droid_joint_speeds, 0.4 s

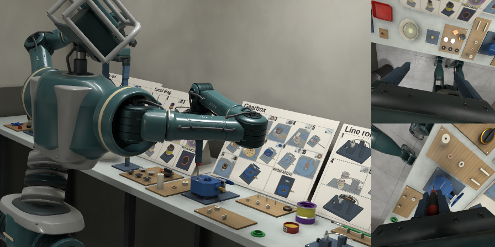R joints 86 35 -78 114 -89 100 121, 395 -107 935, 0 0 -100, 68 74 0, 20. L joints 144 62 -107 113 -54 108 -126, 331 276 1131, 0 0 -100, 0 -100 0, 110. Torso joints 330. Base. Camera -811 -1435 1416, 64 74 -20, 76 -64 5

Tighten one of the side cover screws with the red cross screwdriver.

[-0.03, 0.00, 0.03, 0.00, -0.01, 0.02, -2.03, 1.00, 0.00, 0.00, 0.00, 0.00, 0.00, 0.00, 0.00, 0.00, 0.000, 0.000, 0.000, 0.000]
